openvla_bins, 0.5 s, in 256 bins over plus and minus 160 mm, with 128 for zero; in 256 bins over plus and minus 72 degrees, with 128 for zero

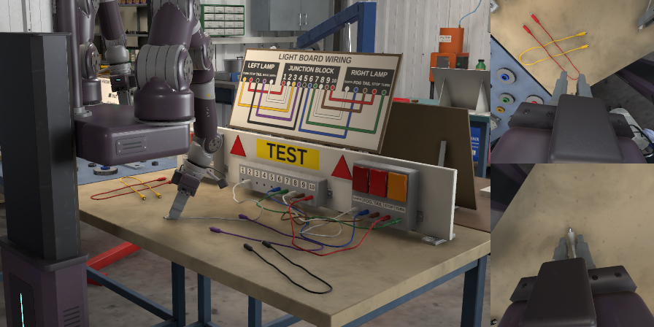R -194 136 1765, -41 90 16, -9 -22 97, 21. L -363 -154 1968, 14 97 20, -3 21 -98, 21. Base. Camera 530, 0 -98 -21

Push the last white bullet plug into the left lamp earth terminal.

128 131 128 128 128 128 1 128 128 128 128 128 128 57 128 128 128
